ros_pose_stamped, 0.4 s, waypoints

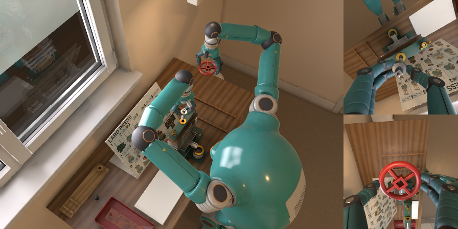R 409 -343 377, -1 -1 -100, -100 -1 1, 85, tips 0 -52 145, 12 50 147, -12 49 147. L 383 -67 347, 0 0 -100, 54 84 0, 20, tips 0 18 145, 12 -19 147, -12 -18 147. Base. Camera -7 602 1511, 31 -45 -84, -84 -55 -1
right_pose: {position: {x: 0.4091, y: -0.3430, z: 0.3775}, orientation: {x: 0.711, y: -0.704, z: 0.000, w: 0.004}}
right_gripper: {position: 0.0848}
right_thumb: {thumb_x: 0.0000, thumb_y: -0.0524, thumb_z: 0.1455}
right_index: {index_x: 0.0115, index_y: 0.0495, index_z: 0.1466}
right_middle: {middle_x: -0.0115, middle_y: 0.0495, middle_z: 0.1466}
left_pose: {position: {x: 0.3829, y: -0.0667, z: 0.3473}, orientation: {x: -0.281, y: -0.960, z: -0.001, w: 0.003}}
left_gripper: {position: 0.0197}
left_thumb: {thumb_x: 0.0000, thumb_y: 0.0180, thumb_z: 0.1450}
left_index: {index_x: 0.0115, index_y: -0.0193, index_z: 0.1466}
left_middle: {middle_x: -0.0115, middle_y: -0.0184, middle_z: 0.1466}
base: {forward: 0.0000, left: 0.0000, turn_left: 0.000}

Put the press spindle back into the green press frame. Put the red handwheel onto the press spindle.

right_pose: {position: {x: 0.4088, y: -0.3430, z: 0.3784}, orientation: {x: 0.710, y: -0.704, z: 0.000, w: 0.004}}
right_gripper: {position: 0.0701}
right_thumb: {thumb_x: 0.0000, thumb_y: -0.0221, thumb_z: 0.1416}
right_index: {index_x: 0.0115, index_y: 0.0248, index_z: 0.1445}
right_middle: {middle_x: -0.0115, middle_y: 0.0258, middle_z: 0.1445}
left_pose: {position: {x: 0.3842, y: -0.0646, z: 0.3412}, orientation: {x: -0.285, y: -0.958, z: 0.015, w: 0.005}}
left_gripper: {position: 0.0047}
left_thumb: {thumb_x: 0.0000, thumb_y: -0.0071, thumb_z: 0.1330}
left_index: {index_x: 0.0115, index_y: 0.0026, index_z: 0.1378}
left_middle: {middle_x: -0.0115, middle_y: 0.0025, middle_z: 0.1377}
base: {forward: 0.0002, left: 0.0000, turn_left: 0.000}
